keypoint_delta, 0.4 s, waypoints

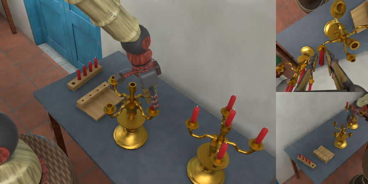R 84 644 621, 27 96 9, -33 0 94, 31. Base. Camera 1700, 3 70 72, 100 -4 0

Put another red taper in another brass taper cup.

R500480501499499501499499501 B500500500
